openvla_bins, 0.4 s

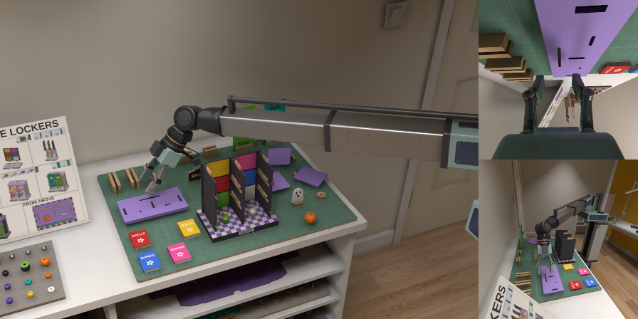R -259 68 1693, -54 79 28, 39 53 -75, 50. Base. Camera 1095, 1 -82 -57

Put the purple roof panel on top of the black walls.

128 143 137 128 128 128 133 128 128 128
